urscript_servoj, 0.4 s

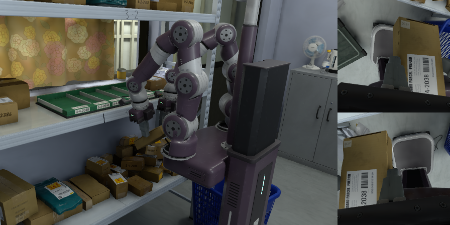R joints -44 4 8 129 15 35 -148, 249 42 469, -5 17 -98, 0 -99 -17, 0. L joints 11 -10 10 143 -160 -43 -26, 248 171 473, -3 -25 -97, 1 -97 25, 0. Torso joints 548. Base. Camera -564 1040 956, 60 -74 -31, -76 -64 7
servoj([-0.7728, 0.0735, 0.1375, 2.2443, 0.2656, 0.6180, -2.5798]) # right
rq_move(255) # right
servoj([0.1853, -0.1740, 0.1704, 2.5019, -2.7880, -0.7508, -0.4546]) # left
rq_move(255) # left
set_torso([0.548])
set_base([0.000, 0.000, 0.0000])

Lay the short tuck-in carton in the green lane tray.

servoj([-0.8400, 0.0634, 0.0226, 2.0772, 0.1042, 0.7968, -2.3701]) # right
servoj([0.3564, -0.2187, 0.0531, 2.3657, -2.7815, -1.0089, -0.5826]) # left
rq_move(254) # left
set_base([0.000, 0.000, 0.0001])
